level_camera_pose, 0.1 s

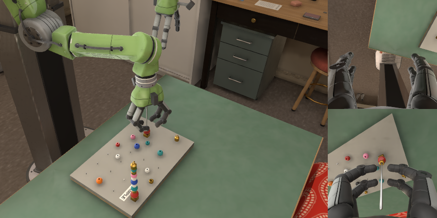R -19 654 711, 7 99 -12, 86 0 51, 20, tips 18 -18 131, 18 18 131, -18 18 131, -18 -18 131. L 28 503 1025, 0 100 0, -34 0 -94, 126, tips 18 74 147, 18 -74 147, -18 -74 147, -18 74 147. Base. Camera 726, 2 63 77, 100 -4 0
R495664428507599488586500551020t500500500i500500500m500500500r500500500 L507626506500600500466500406126t500500500i500500500m500500500r500500500 B500500500

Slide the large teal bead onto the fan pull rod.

R495658428507599488586500551026t500497500i500503500m500503500r500497499
